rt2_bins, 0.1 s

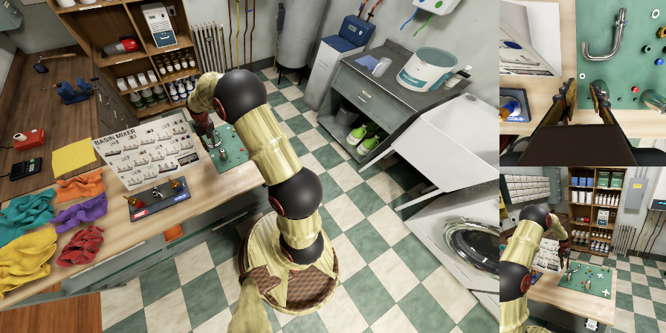R 647 159 113, -1 0 -100, 17 -99 0, 31. Base. Camera 41 168 860, 46 -19 -87, -38 -93 0

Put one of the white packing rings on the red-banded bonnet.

0 128 128 125 128 128 128 196 128 128 128
